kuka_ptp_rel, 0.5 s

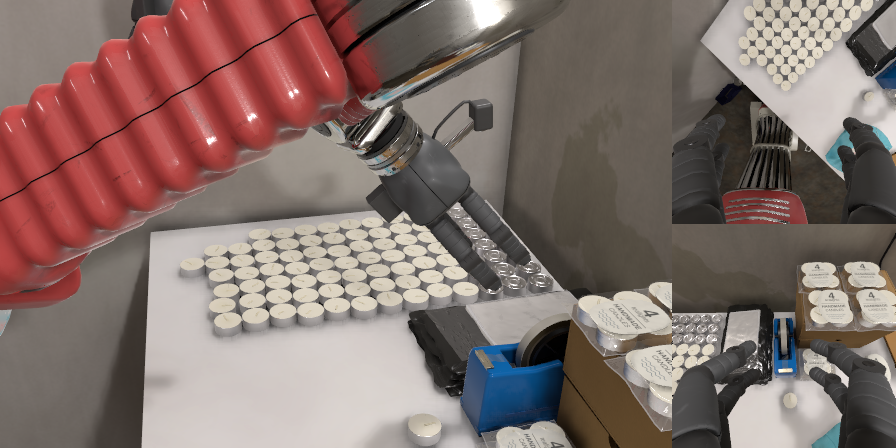R joints -19 127 19 127 -113 69 20, 517 -433 947, 47 -46 -75, -70 -72 0, 60, tips 19 -38 147, 18 37 146, -18 38 147, -18 -38 147. L joints 122 4 -87 82 -67 98 -10, 465 -77 1047, 0 0 -100, 0 -100 0, 126, tips 18 74 147, 18 -74 147, -18 -74 147, -18 74 147. Torso joints 319. Camera -116 -675 1323, 73 50 -47, 56 -83 -1

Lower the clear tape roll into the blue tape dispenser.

END
